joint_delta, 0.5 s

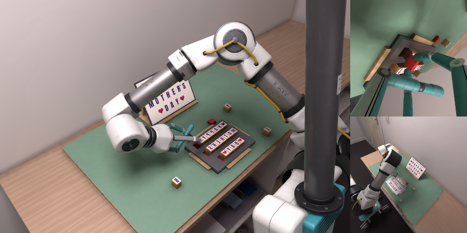R joints 143 -5 -127 88 -59 112 -25, 477 -69 60, -9 -79 -60, 11 -61 79, 47, tips 0 53 154, 17 8 202, -16 8 202. Torso joints 151. Base. Camera 17 447 780, 54 -52 -66, -69 -72 0

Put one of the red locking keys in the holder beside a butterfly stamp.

R481495492500493490508485t500499501i494499499m507499499 B500500500
